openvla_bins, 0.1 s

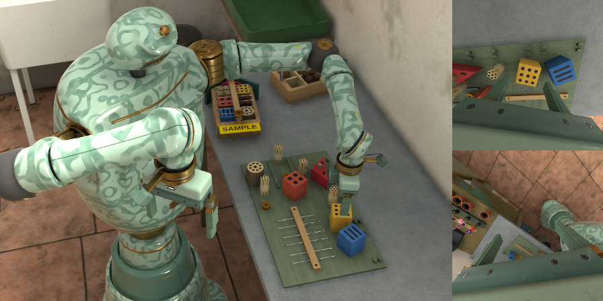R -81 126 1069, 1 74 67, -91 -27 31, 110. L 311 133 1570, 2 74 67, -8 67 -74, 68. Base. Camera 1262, -2 -74 -67

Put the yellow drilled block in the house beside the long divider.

128 128 128 128 128 128 255 128 129 128 128 128 128 158 128 128 128
